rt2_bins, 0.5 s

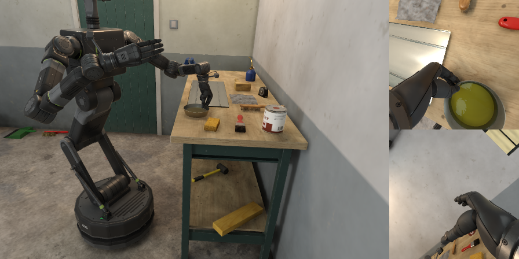R 498 -182 1071, 14 99 9, 93 -16 33, 96, tips 15 -12 123, 21 106 124, 4 106 125, -13 107 122, -28 104 102. L 493 308 681, -4 -54 -84, -22 -82 53, 0, tips 17 -43 124, 26 -56 127, 6 -54 127, -10 -41 61, -21 -40 55. Camera 1156 -992 1210, -44 79 -42, 87 50 3

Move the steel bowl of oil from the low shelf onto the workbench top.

0 128 128 128 128 128 128 0 128 128 128 128 128 128 128 128 128 128 128 128 128 128 128 128 128 128 128 128 128 214 126 162 136 130 121 131 128 122 131 128 128 128 128 128 128
